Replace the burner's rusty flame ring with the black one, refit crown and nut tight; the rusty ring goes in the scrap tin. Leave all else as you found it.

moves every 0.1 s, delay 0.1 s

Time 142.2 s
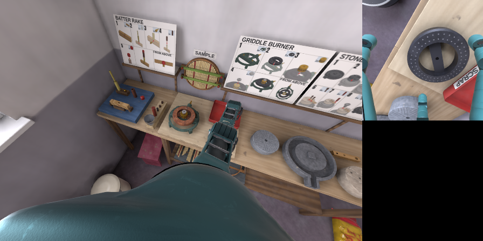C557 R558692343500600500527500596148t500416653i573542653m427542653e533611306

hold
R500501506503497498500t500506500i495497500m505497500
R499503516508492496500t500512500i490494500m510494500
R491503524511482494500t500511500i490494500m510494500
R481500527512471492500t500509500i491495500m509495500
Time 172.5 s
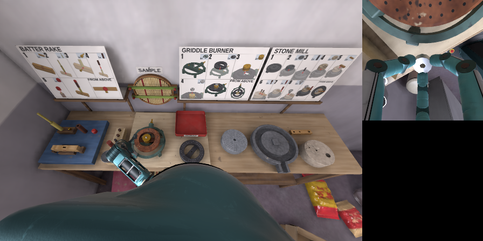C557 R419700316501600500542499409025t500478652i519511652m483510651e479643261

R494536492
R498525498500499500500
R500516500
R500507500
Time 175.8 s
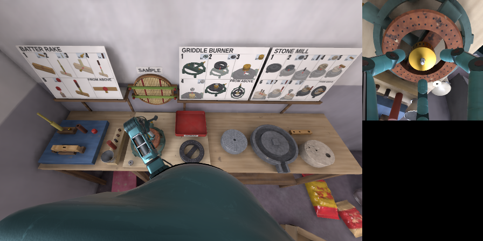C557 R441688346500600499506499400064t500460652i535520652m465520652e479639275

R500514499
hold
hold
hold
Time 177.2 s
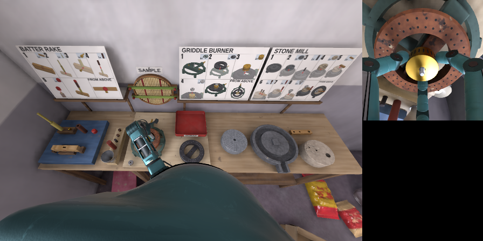C557 R441694346499600500506500400048t500467653i528516652m472516653e479640274

R500495501t500518493i480488491m520488490
R501485500m520488491
R500474501i481489491
R500467500
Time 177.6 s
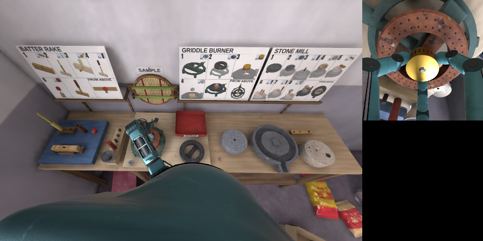C557 R442690346499600500506500400046t500469652i527516652m473515652e479640274

R501464499t500517494
R503464498
R510472494
R519483488
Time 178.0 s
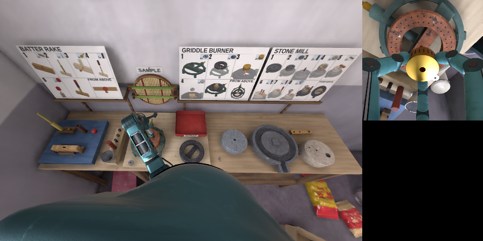C557 R442676346499600500506500400046t500469652i527515652m473515652e479639275

R530500480
R539514475
R544526472
R543532472
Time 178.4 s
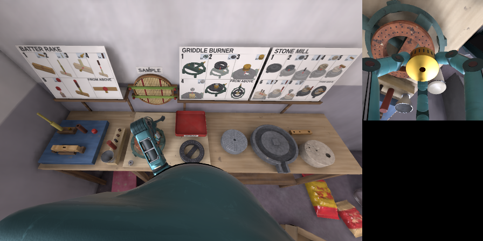C557 R455678337499600500506500400046t500469652i527515652m473515652e485643268

R540537474
R537540476500500499500
R532541480
R524538484
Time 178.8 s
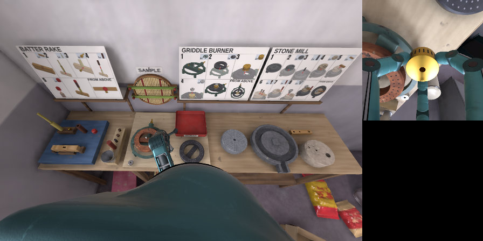C557 R471693327500600500506500400046t500469652i527515652m473515652e496647251

R515535490
R507534495
R502528499i481488492m519488492
R500520500i481488492
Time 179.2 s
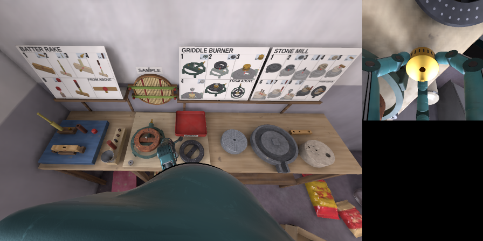C557 R477708323500600499506499400046t500469652i527515652m473515652e499647244

R500510501i481488491m519488491
R500504500i481488491m519488491
Ri481488491m519488491
Ri482488492m519488492
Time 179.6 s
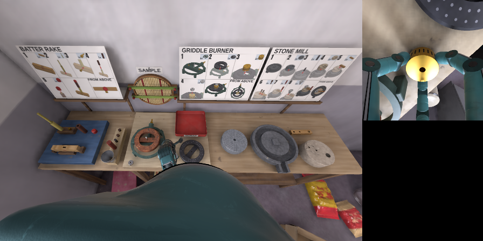C557 R477712324500600500506500400046t500469652i527515652m473515652e499647244

Ri482488492m519488492
Rt500509497i490494496m510494496
Rt500499500i499500500m501500500
R500500499i501500500m499500500
Rt500499500i501501500m499501500
R500499500t500499500i501501500m498501500
Rt500498500i502501500m498501500
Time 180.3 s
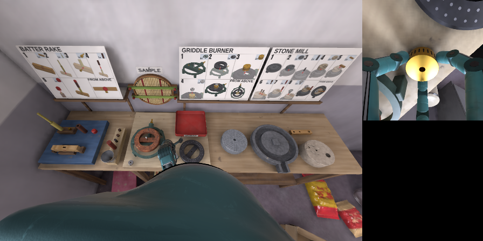C557 R477712323500600500506500400050t500466652i529517652m472516652e499647244

R500492500t500491500i507504500m493504500
R500482500t500492500i507504500m493504500
R496471503500503500500
R490462507500507500500t500499500
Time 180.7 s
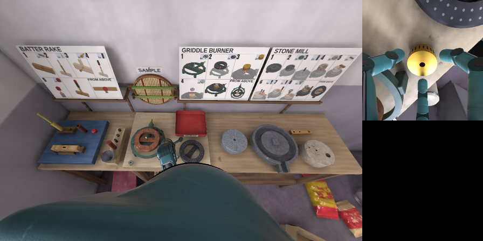C557 R477707323500600500506500400065t500458653i535520652m465520652e499647244

R478459515500512500500
R464463523500517500500
R454471530499521500500
R449478533499523500500
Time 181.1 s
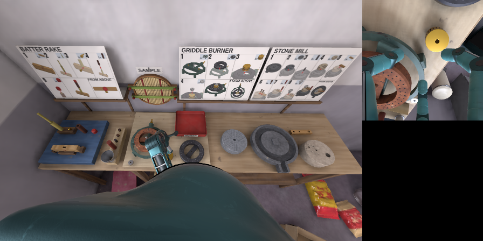C557 R466692330500600500486500401067t500458653i536521652m464521652e495646253

R450483532500521500500
R454487528500518500500
R464490522500513500500
R475492516500508500500
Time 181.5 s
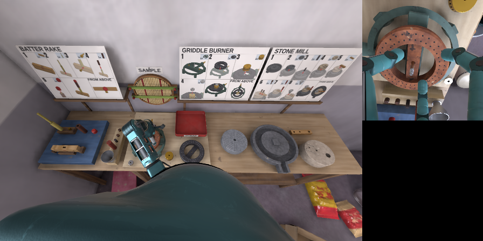C557 R447685343500600500459500409067t500458653i536521652m464521652e480640272

R486494509
R494497504
hold
hold
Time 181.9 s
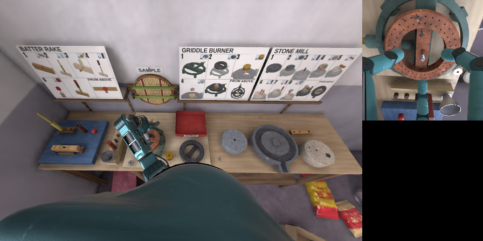C557 R441683346500600500455500411067t500458653i536521652m464521652e473636279

hold
Rt500496501i504502501m497502501
Rt500479502i518510502m482510502
Rt500456496i539522496m461522496
Rt500448487i549528487m451528487
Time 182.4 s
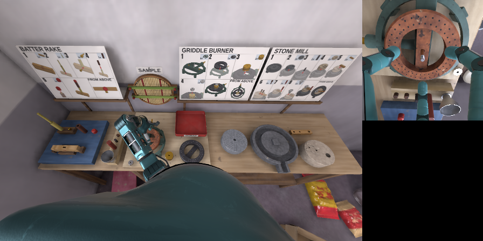C557 R441683346500600500455500411093t500444655i547527654m453527654e473636279

Rt500458482i541523483m459523483
Rt500476486
hold
hold
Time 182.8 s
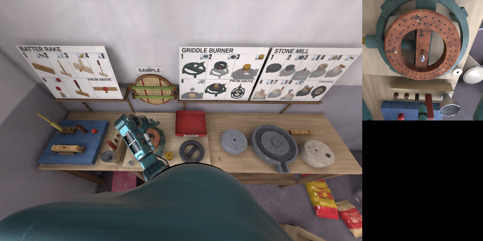C557 R441683346500600500455500411148t500400642i593554639m407554639e473636279

hold
Rt500499498
hold
R500502500
R500508500e500509500
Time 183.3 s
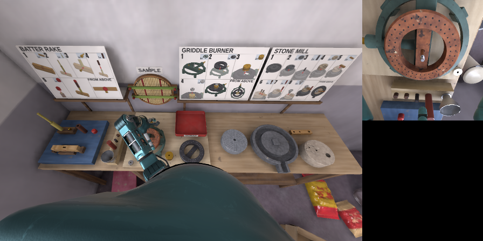C557 R441683346500600500455500411148t500392635i595555637m406555638e473636279

R500517500e500518500
R500525500e500524500
R500527500e500523499
R500526500e501522499
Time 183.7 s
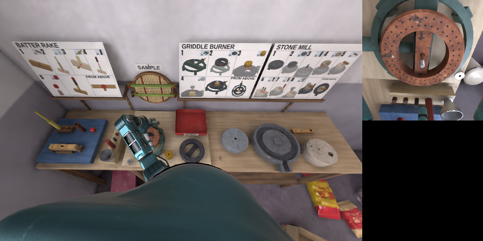C557 R441684346500600500455500411148t500392635i595555637m405555638e473636279

R500520500e500521500
R500512500e500519501
hold
hold
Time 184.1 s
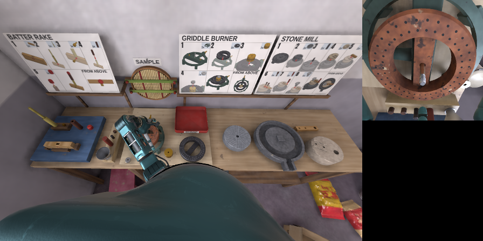C557 R441684346500600500455500411148t500392635i595555637m405555638e473636279

hold
hold
hold
Rt500505505i495497503m505497503
hold
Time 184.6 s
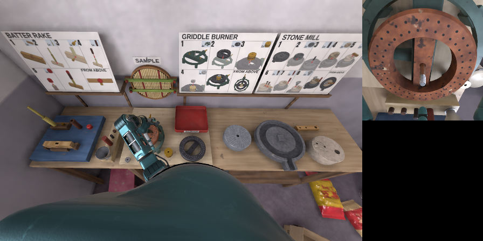C557 R441683346500600500455500411148t500392635i595555637m405555638e473636279

Rt500505504m504498502
Rt500505504i496498503m504498502
Rt500505504i496498503m504498502
Rt500504503m503498502
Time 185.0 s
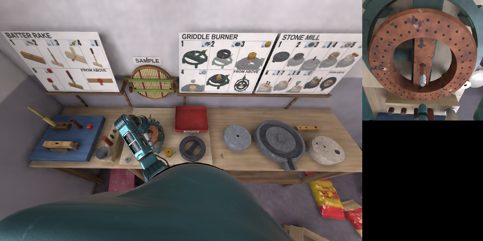C557 R441683346500600500455500411148t500398641i589552641m411551641e473636279

Rt500504503i497498502m504497504
Rt500504503i494496505
Rt500504502m504498503
Rt500504503i495497504m505497504
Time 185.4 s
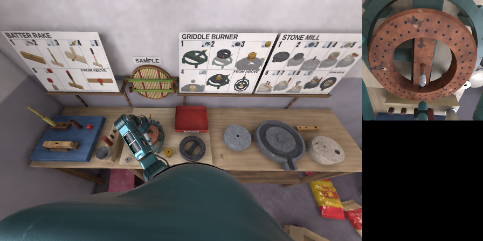C557 R441683346500600500455500411148t500403645i585549644m415549644e473636279

Rt500504503i495497504m505497504
Rt500503502i495497503m504497503
Rt500504502i494497503m505497503
Rt500504502i494497503m505497503
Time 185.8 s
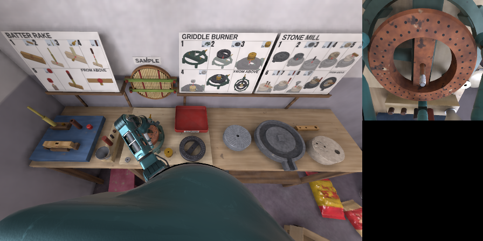C557 R441683346500600500455500411148t500408648i578545649m421546648e473636279

Ri500500501m501500500
Rt500499499i499500500m501499500
Rt500513504i480488507m520489507
Rt500528506i459476507m540477508
Rt500540506i445468503m555469504
hold
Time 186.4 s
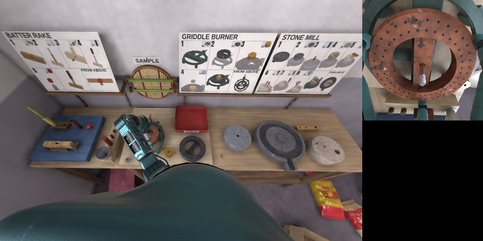C557 R441683346500600500455500411148t500413650i574543651m425544650e473636279

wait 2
R500495500
R500486500
R500476501
R500467501
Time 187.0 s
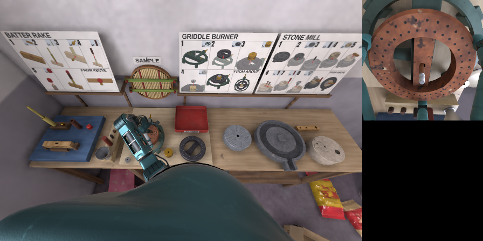C557 R442681345500600499455499411148t500413650i574542651m425543650e473636278

R501460500
R500459499
R503466501
R508477504
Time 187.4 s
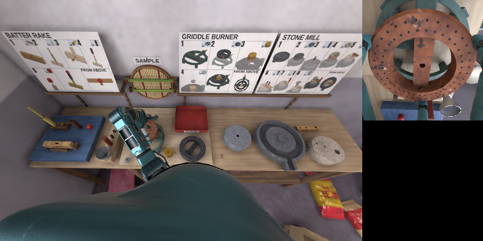C557 R442667346500600500455500411148t500413650i574542651m425543650e471634281

R520486510
R533494516500499500500
R545502520500498500500
R550508523500497500500
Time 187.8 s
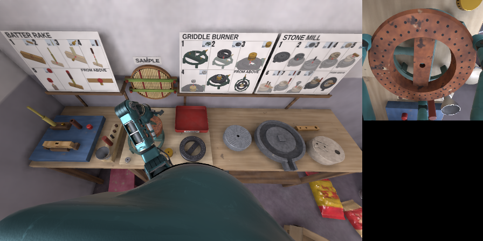C557 R451664351500600499456499410148t500413650i574542651m425543650e474634283

R551511524501497500500
R550512524501497500500
R550513523501497500500
R550513523501497500500
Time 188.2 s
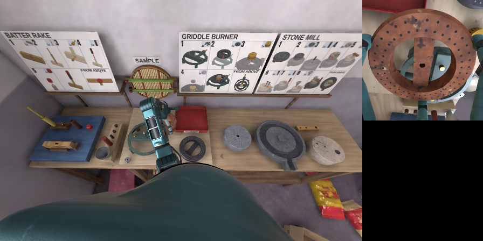C557 R472670360500600499460499408148t500413650i574542651m425543650e484635285

R550514523501497500500
R549514523501497500500
R549514523501497500500t500539506i448470503m553468504
R548515523501497500500
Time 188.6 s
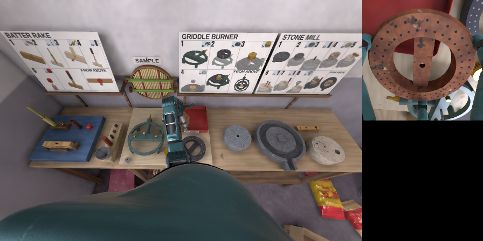C557 R492678370500600499464499407148t500413650i574542651m425543650e492634289

R546514523
R543513521501498500500
R535509517
R525505512
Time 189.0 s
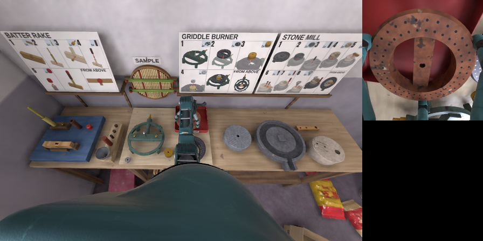C557 R511686379499600499468499405148t500413650i574542651m425543650e500630295

R514501507i449470503m553468504
R505497503i449470503m553468504
Ri449470503m553468504
Ri449470503m553468504
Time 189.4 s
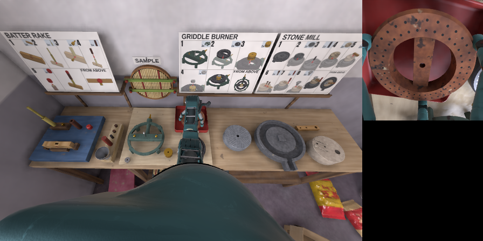C557 R516688381499600499468499405148t500413650i574543651m425543650e504627299

Ri449470503m553468504
Ri449470503m553468504
Ri449470503m553468504
R500494499i449470503m553468504
Ri449470503m553468504
Ri449469503m552468504
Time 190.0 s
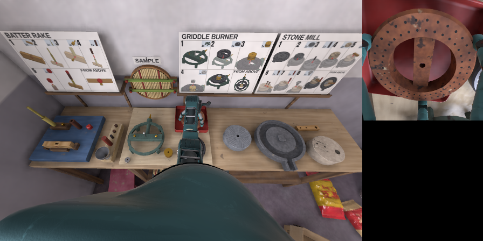C557 R516688382500600500468499405148t500413650i574543651m425543650e504627299

Ri449469503m552468504
Rt500540506i449469503m552468504
R499497499i449469503m552468504
R499504499i449469503m552467504
R500512499i449469503m552467504
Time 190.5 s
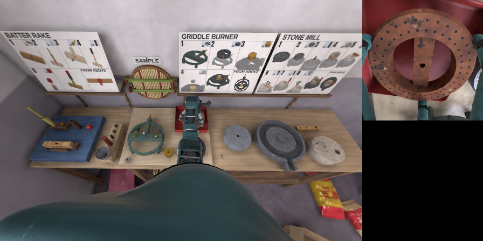C557 R516688381500600500468500405148t500413650i574543651m425543650e504627299

R500516499i449469503m552467504
R500514500i449469503m552467504
R500510500i449469503m552467504
R500505499i450469503m552467504
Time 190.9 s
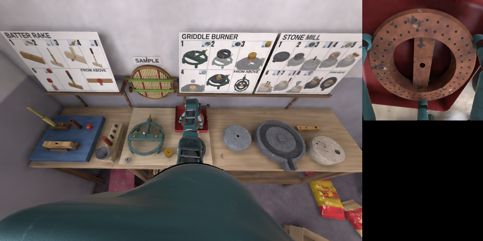C557 R516695381500600499468499405148t500413650i574543651m425543650e504627300

R500500499i450469503m552467504
Ri450469503m552467504
Ri450469503m552467504
Ri450469503m552467504
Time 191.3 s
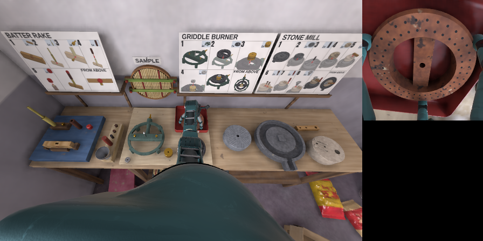C557 R516697382500600500468500405148t500413650i574543651m425543650e504626301

R500502498t500529507i462477506m539475507
Rt500510503i487492504m513492505
R500501498t500499500i500500501m500500501
R500500499t500499500i501501500m499500500
Rt500499500i501501500m499500500
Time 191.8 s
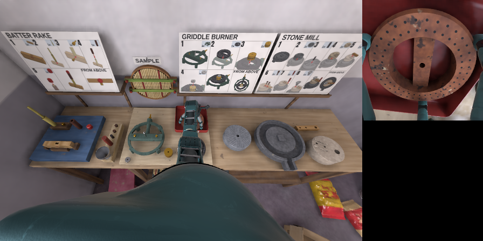C557 R516697382500600500468500405148t500411649i575543651m423544650e504626301

R500499499t500499500i501500500m499500500
R500497499t500496498i503502498m497502498
R500490498t500493495i507504494m494503495
R500482496
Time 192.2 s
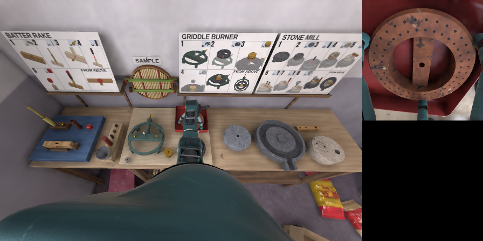C557 R516697382500600500468500405148t500408649i577545650m421546649e504626301

R499474488500502500500
R499471476500503500500t500501500i502501499m499501499
R498475461500505500500t500501501
R498481450499506500500
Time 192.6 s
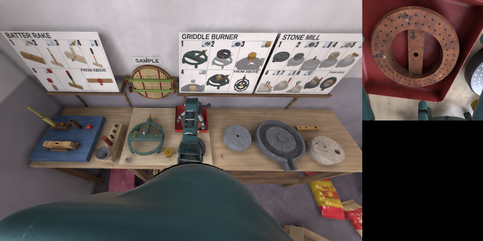C557 R516687377500600501466500406148t500402644i584548645m416548645e503631294

R497488444499506500500
R497493443499507500500
R497499443499507500500
R498502445498506500500
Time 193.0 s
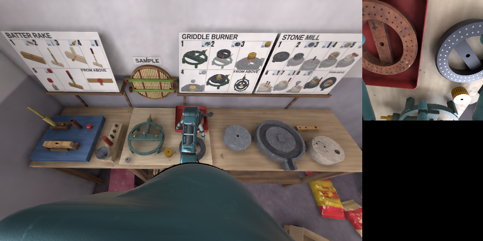C557 R515681356500600501458501409148t500403645i584548645m416548645e501641276

R498505450498505500500
R498507458499504500500
R498508470499503500500
R499508481
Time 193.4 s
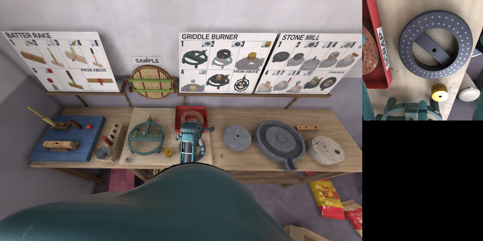C557 R514683336500600501451500413148t500403645i584548645m416548645e500646258

R500505491
hold
R500500500
hold
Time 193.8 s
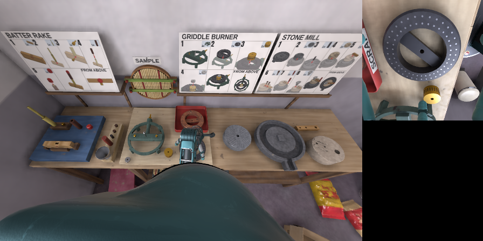C557 R513685330500600500450500414148t500403645i584548645m416548645e499647252

hold
hold
R500501501
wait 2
R500500500
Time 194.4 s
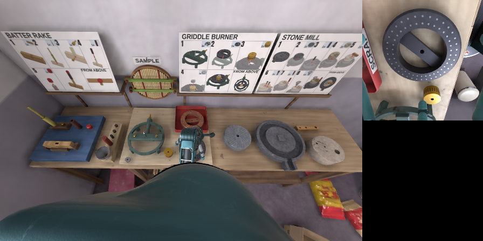C557 R513685331500600500450500414148t500403645i584548645m416548645e499647253

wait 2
R500509501500501500500t500495496i504502496m496502497
R500518501500502500500
R500526501500503500500
R500528501t500499499
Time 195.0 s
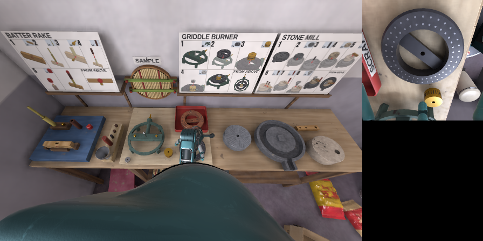C557 R513688331500600499449499414148t500400642i586550643m414550643e499647252

R500525500
R500518499
R500509499
hold
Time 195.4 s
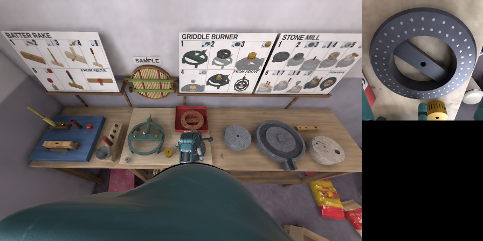C557 R513698331500600500447499415148t500399641i587551641m413550642e499647251

hold
Rt500504503i499499502m503498503
Rt500506504i497498503m505497504
Rt500505504i496498503m505497504
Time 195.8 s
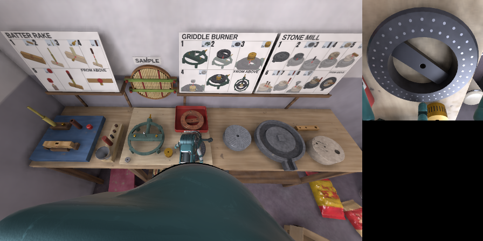C557 R513699331500600500447500415148t500401643i587550642m414550643e499647251

Rt500504503i495497504m505497504
Rt500503502m505497503
Rt500504502i496498503m505497503
Rt500503502i496498503m504498503
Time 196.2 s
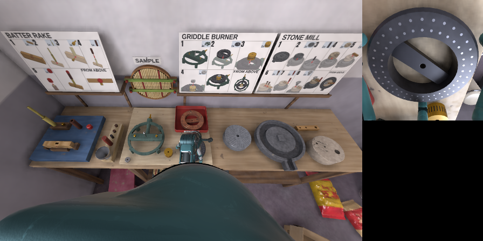C557 R513699331500600500447500415148t500406647i582547646m420546648e499647251

Rt500503502i496498503
Rt500503502i496498503m503498502
Rt500503502i496498503m501500500
Rt500503502i500500499
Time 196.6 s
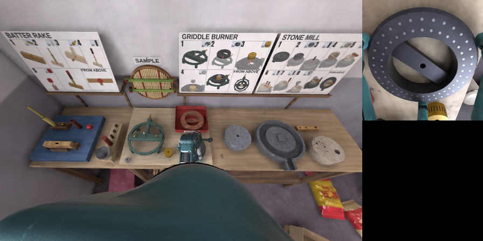C557 R513699331500600500447500415148t500410649i579546649m422545650e499647251

Rt500503502i500500499
R500501501t500512503i480489507m518489506
R500501500t500527506i460477509m539478508
Rt500540506i443467505m555468504
hold
Rt500538505
R500501500
hold
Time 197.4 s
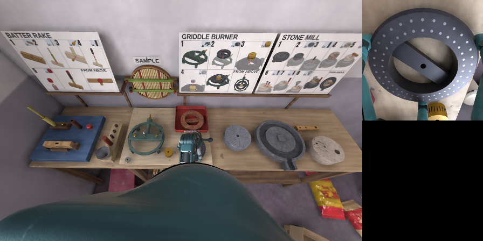C557 R513699331500600500447500415148t500414651i576544650m425543650e499647251

hold
R500496500e500495500
R500488500e500487500
R500478500e500480500
R500469502e500477502
